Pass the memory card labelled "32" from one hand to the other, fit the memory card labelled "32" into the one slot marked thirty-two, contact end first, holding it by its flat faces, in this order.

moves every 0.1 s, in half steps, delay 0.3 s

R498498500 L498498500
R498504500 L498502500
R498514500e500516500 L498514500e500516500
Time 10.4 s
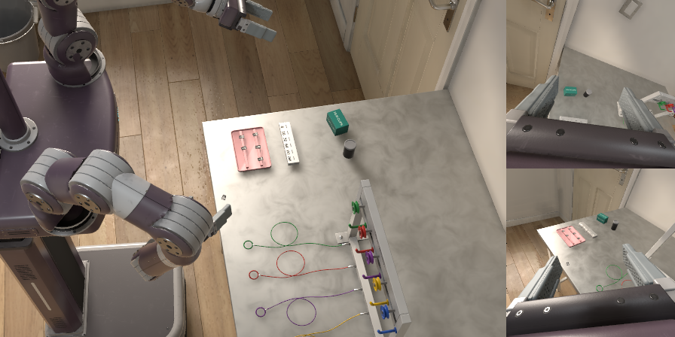C559 R477871450550536579586467461094e470786392 L513833555590544493508469405094e432749540

R498528500e500530500 L498530500e500532500
R498542500e500544500 L498542500e502542502
R498548500e502550500 L498548500e504546502
R498548500e502552500 L496548500e502548502
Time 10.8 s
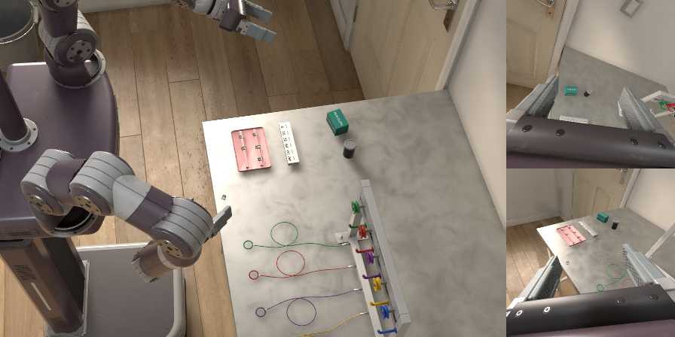C559 R477874450550536579586467461094e470788392 L513836555590544493508469405094e432750540

R498546500e500548500 L496544500e500546500
R496544500e498544500 L498542500e500544500
R496540500e500542500 L498540500e500544500
R498540500e500540500 L498540500e500542500
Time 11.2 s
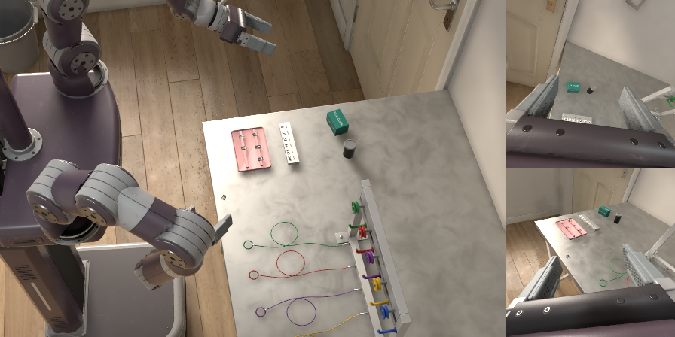C559 R477885450550536579586467461094e470798392 L513847555590544493508469405094e433760541

R498540500e500540500 L498538500e500542500
R498536500e500536500 L498536498e498538498
R498524500e498526502 L498524500e494532496
R498510500 L498510500
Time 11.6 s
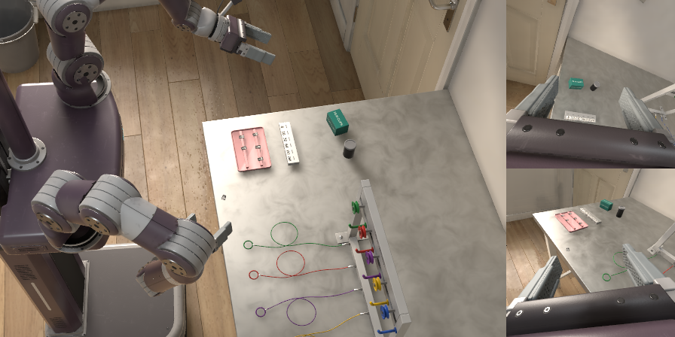C559 R477894450550536579586467461094e470808392 L513856555590544493508469405094e433770541

hold
hold
hold
hold
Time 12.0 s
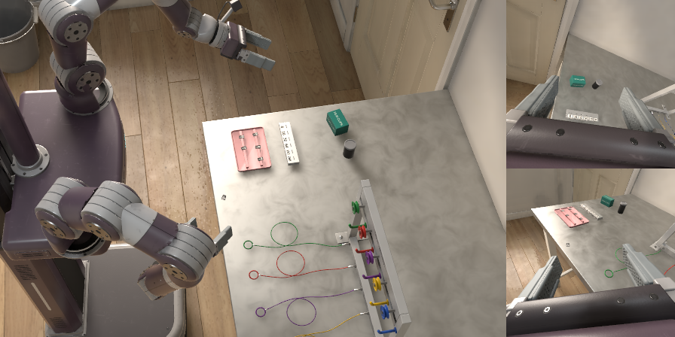C559 R477899450550536579586467461094e470814392 L514861555590544493508469405094e432776540

hold
R500506500496498498500
R506522500482490494500
R514544500464480488500
R524564500448472481500e511486558 L498500500e502500500
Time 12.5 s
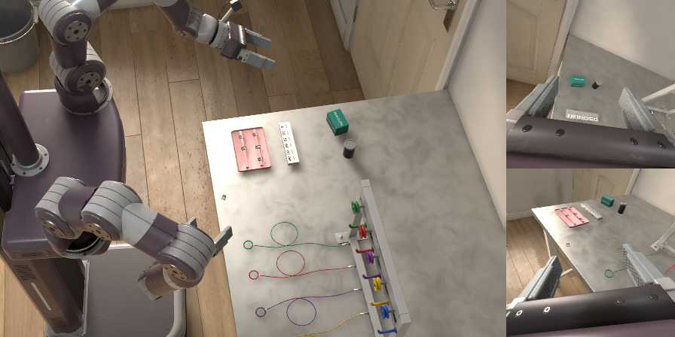C559 R477899450550537579586467461094e470814392 L514861555590544493508469405094e432776540

R538576498434462475500e509482580 Le502500500
R554576497422452469500
R572564501414446465500
R586544513412444465500
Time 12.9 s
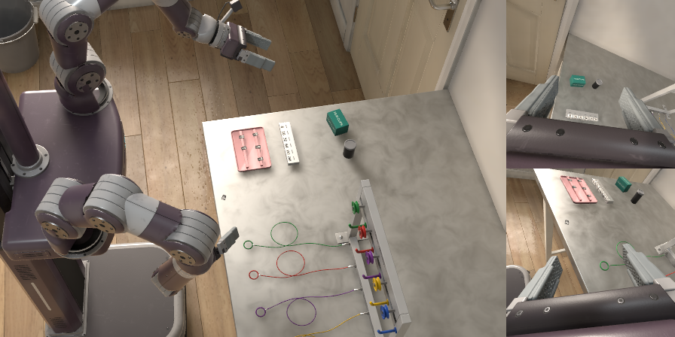C559 R481911450542554573585449489094e472812399 L513861555589544493508469405094e432776540

R588516533414442469500
R498504502500498498500
L498496496
R498500500 L498498498
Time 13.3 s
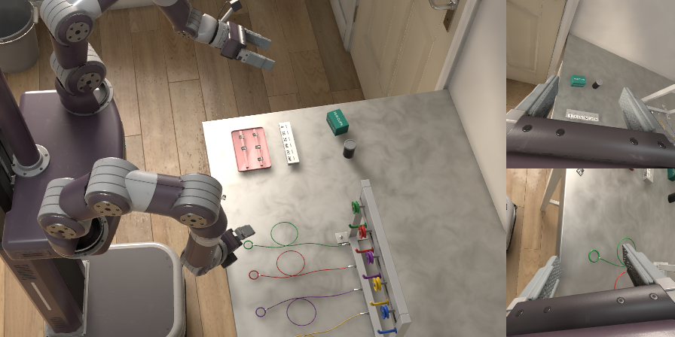C559 R491921450535576555573441535094e474808416 L513861556590544493508469405094e432776540

hold
hold
R496476498
R492450500500500500500
R490432506496498500500
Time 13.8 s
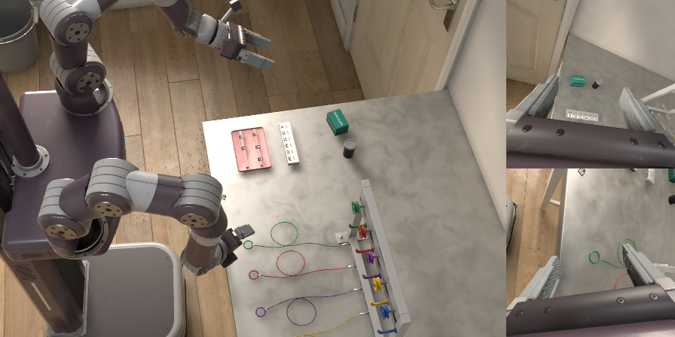C559 R491921450535576555572441536094e474808417 L513861555590544493508469405094e432776540

R488430514490494500460
R488456526480490502460
R490488536470488502460
R492502540466486500463
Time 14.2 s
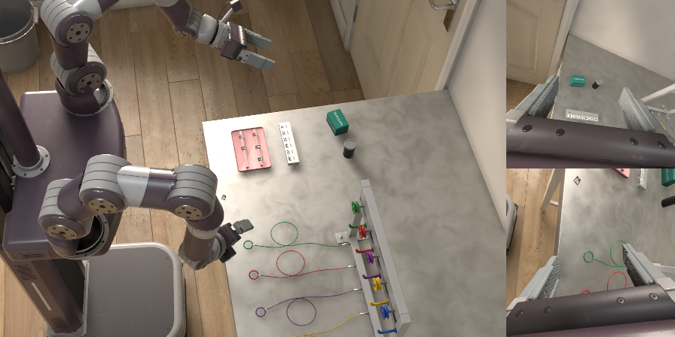C559 R490912450535577554572441538094e471799418 L513861555590544493508469405094e432776540

R492502540466486500500
R490500538466486502500
R490500538466486502500
R492502540466484502500
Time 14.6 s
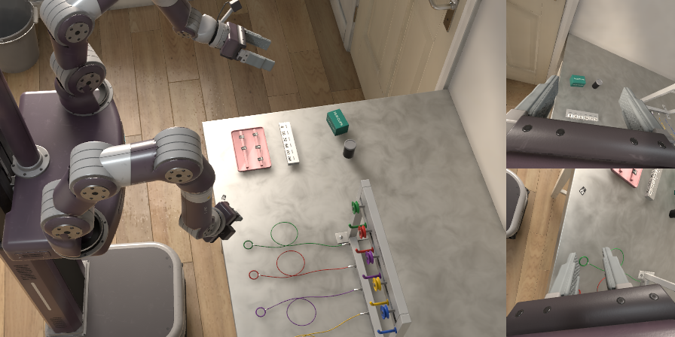C559 R488908457530587540568451555024e465788432 L513861555590544493508469405094e432776540

R490500542470482504500
R488500540480482508500
R488500534488484510500
R492500530492484510500
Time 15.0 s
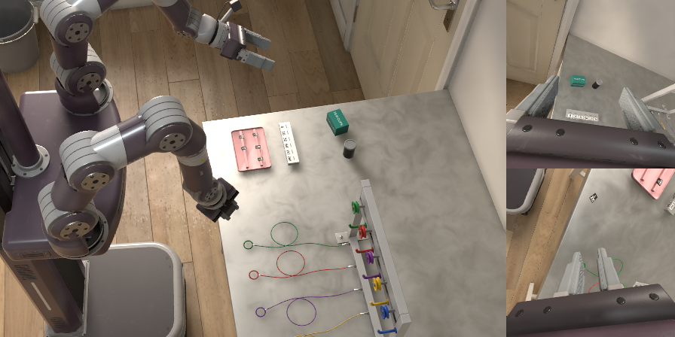C559 R487909466525595519561469573024e458786448 L513861555590544493508469405094e432776540

R494500530492484508500
R492502526494486508500
R488502524496488508500
R488500522496488508500
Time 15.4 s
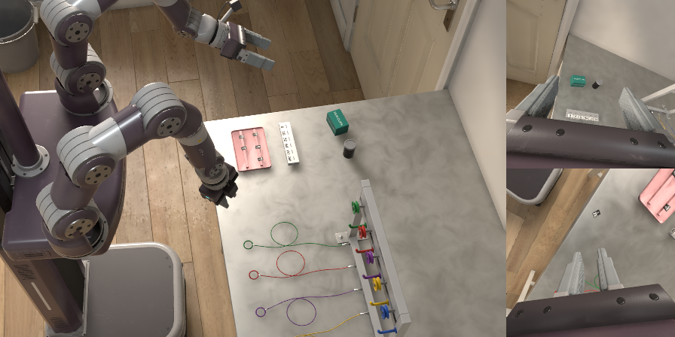C559 R485909474517598510553482583024e456786455 L513861555590544493508469405094e432776540

R492498522494488508500
R492504528492486510500
R490514540490480512500
R490530536492480512500
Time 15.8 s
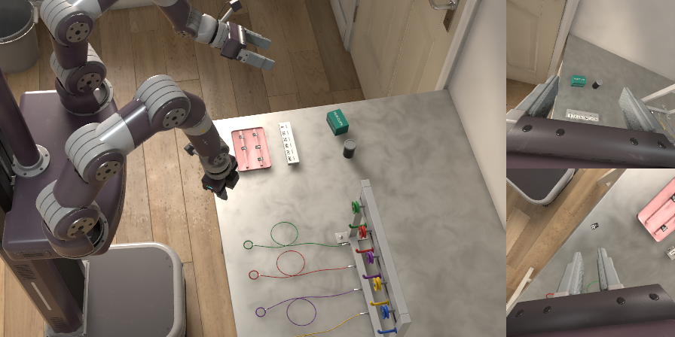C559 R483909480510599507545489589024e456787460 L513861556590544493508469405094e432776540

R494544520496488506500
R498540504
R498518498
Re518496510
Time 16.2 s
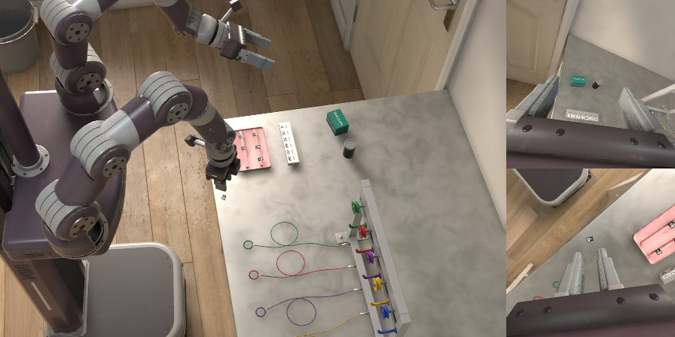C559 R482913487501600501533499594024e457793466 L513861556590544493508469405094e432776540

R498498498
hold
hold
hold
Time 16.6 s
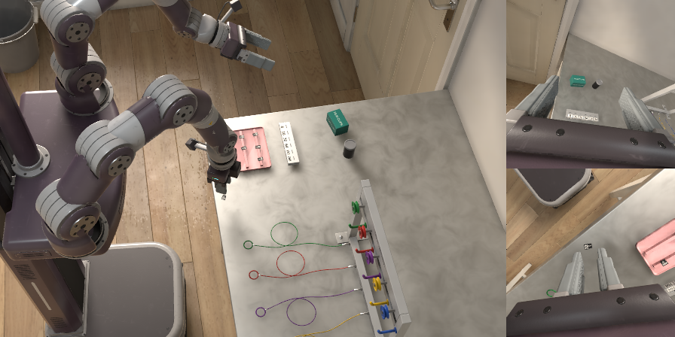C559 R482918488500600500532500595024e458797468 L513861555590544493508469405094e432776540

R498498496
R498496496
hold
hold
hold
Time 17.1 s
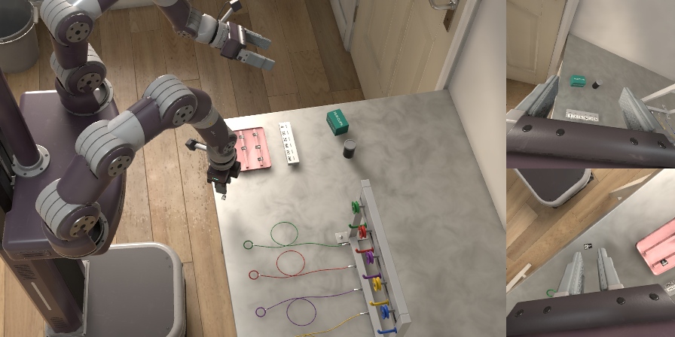C559 R482918488500600500532500595024e459797468 L513861556590544493508469405094e432776540

R498522496
R498542494500502500500
R496546492
R496538492
R498520494500500500500
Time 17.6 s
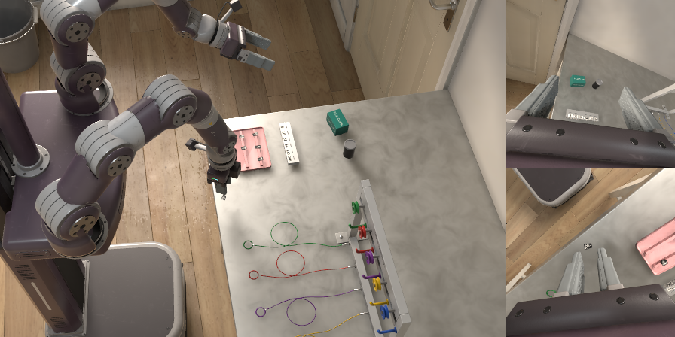C559 R482920488500600500532500595024e459799468 L513861556590544493508469405094e432776540

R498504498
hold
hold
hold
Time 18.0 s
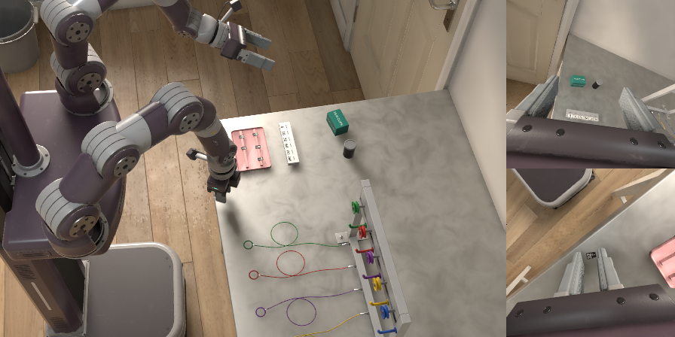C559 R481928487500600500533500595024e461806470 L513861556590544493508469405094e432776540

R502500496
R504502496
R502504496
hold
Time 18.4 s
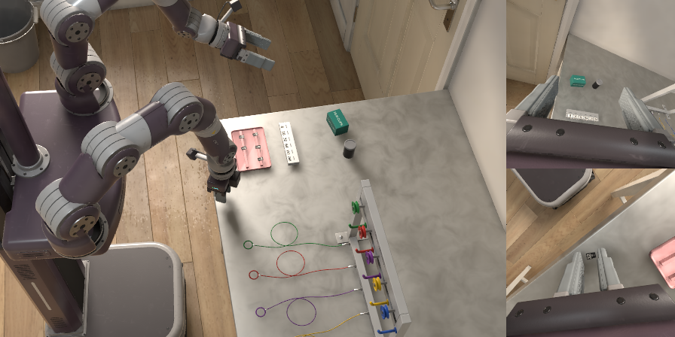C559 R481928487500600500532500595024e461806470 L513861556590544493508469405094e432776540

R498502498
R498504498
R498504498
R498502498
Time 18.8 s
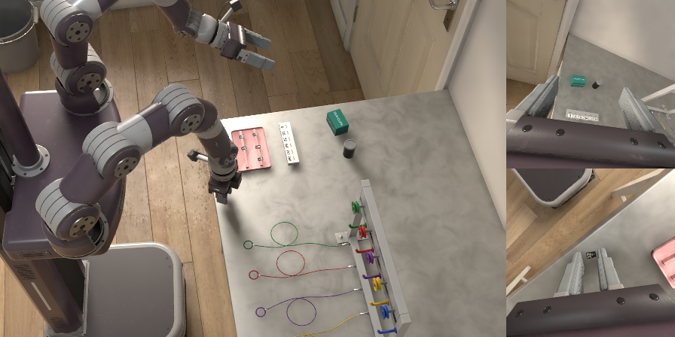C559 R482929486500600500532500595024e462807469 L513861556590544493508469405094e432776540

R498502498
R498504498
R500504498
R500502500
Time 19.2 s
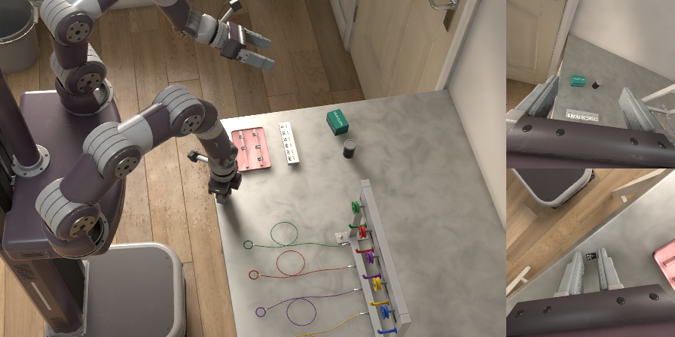C559 R482930486500600500532500595024e462807470 L513861556590544493508469405094e432776540

R498498498
hold
hold
hold
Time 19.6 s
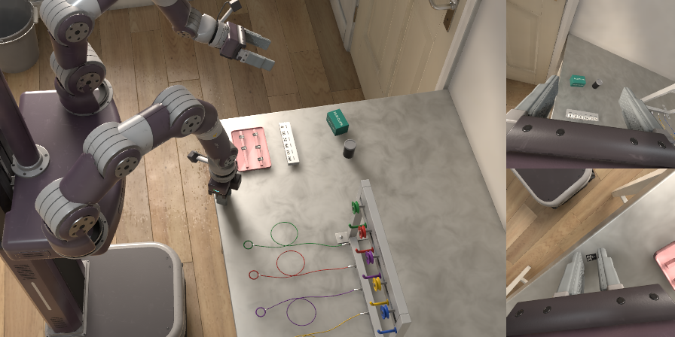C559 R482931486500600500533500595024e462808470 L513861555590544493508469405094e432776540

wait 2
R502500500
R502502500500498500497
hold
R500502498502500498497
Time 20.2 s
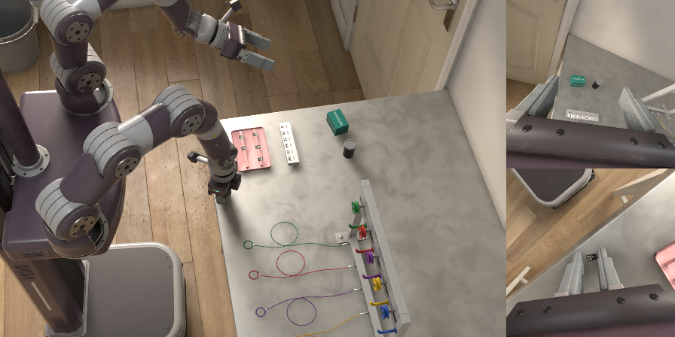C559 R482931486500600500532500595024e462808470 L513861556590544493508469405094e432776540

hold
R500502498500500500497
hold
R500502500500500500497
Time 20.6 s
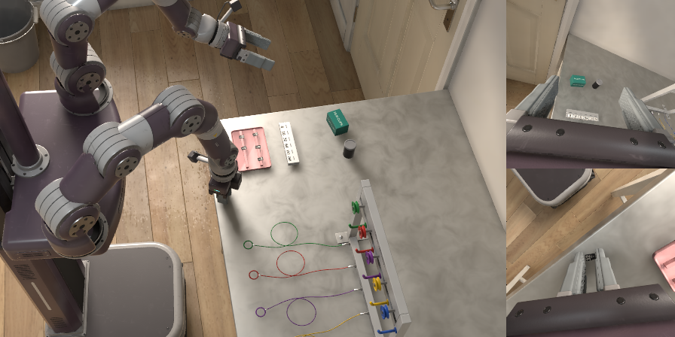C559 R482931487500600500532500595018e462808470 L513861556590544493508469405094e432776540

hold
hold
R498500500502462498500
R498500500502424500500
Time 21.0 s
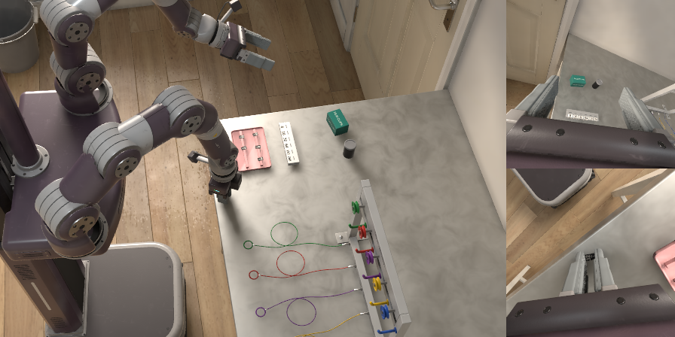C559 R482931486500600500532500595015e462808470 L513861556590544493508469405094e433776540

R500502498500410500500
R500502496500408498500
R500502498500408500500
R500502498500410500500
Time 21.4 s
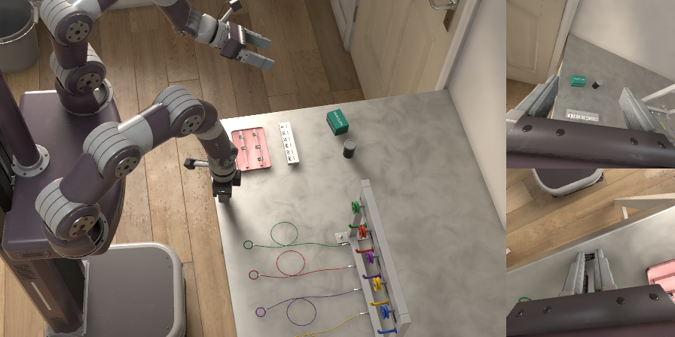C559 R482931487499600500496500600014e462808470 L513861556590544493508469405094e432776540

R502502496500410500500
R500502498500408500500
R500502498500408498500
R498502498500410498500
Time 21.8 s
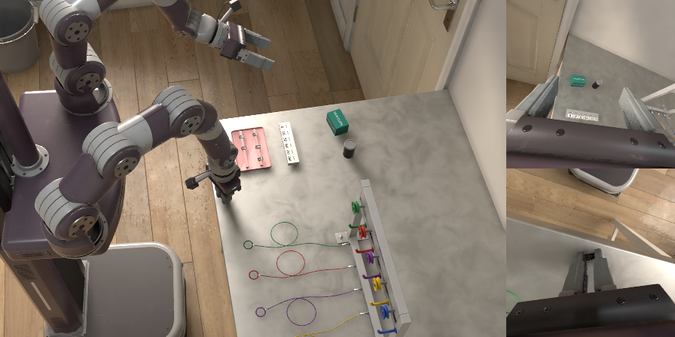C559 R482931487499600500433499575014e462808470 L513861555590544493508469405094e432776540

R500500500500410500500
R498502496500416500500
R492502496500446500500
R484500498
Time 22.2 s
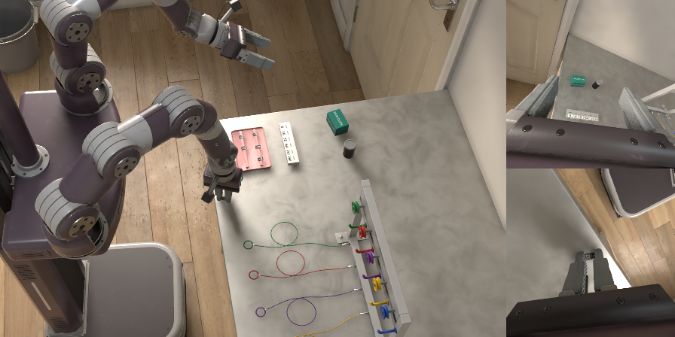C559 R482931487500600500401500515015e462808470 L513861556590544493508469405094e433776540

R486500498500498500500
hold
hold
hold
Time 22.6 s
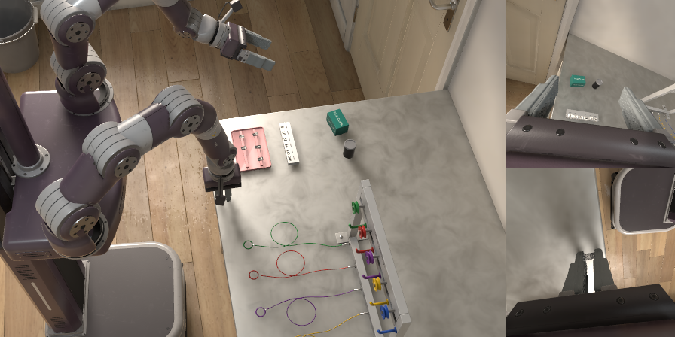C559 R481931486500600500401500483014e461808470 L514861555590544493508469405094e432776540

R492502498
R488502496500502500500
R486502496
R484502496
R484502496
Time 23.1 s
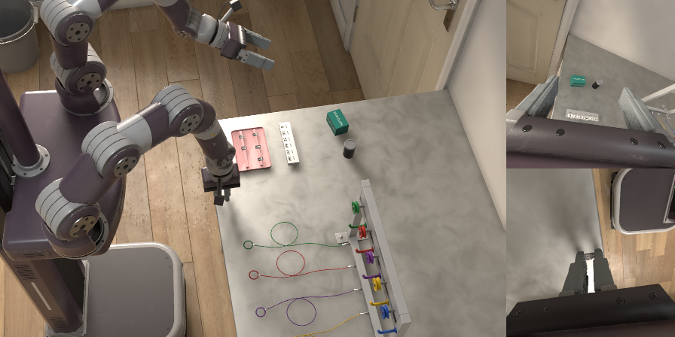C559 R480931486500600500401500483014e461808470 L513861555590544493508469405094e432776540

R484502496
R484502496
R488502496
hold
